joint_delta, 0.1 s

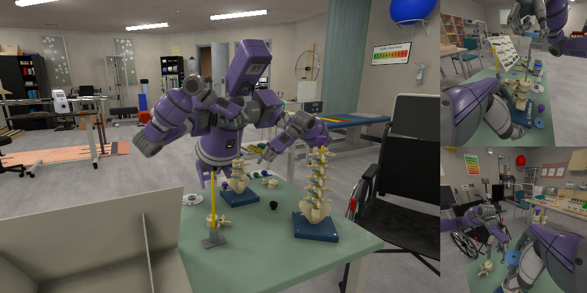R joints 99 57 -21 121 110 -89 38, 401 -140 295, -30 43 -85, 81 58 1, 20, tips 17 22 107, 17 70 107, 6 44 63, -10 43 56. L joints 91 35 -46 118 93 -76 26, 402 -21 151, -47 -32 -82, -56 83 0, 32, tips 15 -15 124, 15 -79 126, 6 -43 74, -10 -40 66. Torso joints 289. Base. Camera 1179 -527 473, -89 36 -28, 38 92 -2

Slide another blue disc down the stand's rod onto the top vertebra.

R490495500510503508498497t500501499i500497499m500500501r500499501 L500500500500500500500501t500500500i500500500m500499499r500500500
